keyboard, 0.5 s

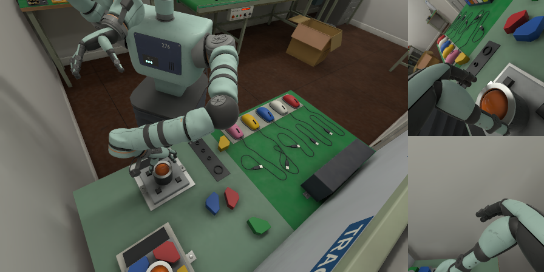R -231 282 411, 27 53 -81, -95 0 -32, 81, tips 13 -10 103, 18 89 104, 3 90 105. L -96 624 352, -1 100 0, -88 -1 -48, 81, tips 21 9 104, 18 -86 105, 3 -89 105. Base. Camera 742, 7 78 62, 100 -9 0

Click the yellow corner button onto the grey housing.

L> d45 r11 w47 i5 q18 j4 thumb -4 0 0 index 0 -2 -1 middle 1 1 0
